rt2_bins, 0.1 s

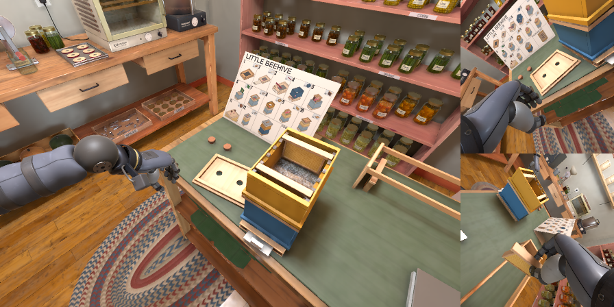R 344 -611 1109, 21 -14 -97, 53 85 -1, 5, tips 15 33 124, 16 61 125, 6 45 63, -10 43 56, -22 42 51. L 500 128 934, 0 0 -100, -71 71 0, 24, tips 15 -27 124, 21 -66 125, 4 -66 125, -12 -67 122, -28 -68 109. Base. Camera 130 -9 1421, 69 -8 -72, -12 -99 0

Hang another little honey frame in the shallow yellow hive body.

0 131 147 130 129 128 142 255 128 128 128 128 128 128 128 128 128 128 128 128 128 128 128 128 128 128 128 128 128 193 128 128 128 128 128 128 128 128 128 128 128 128 128 128 128 128 128 128
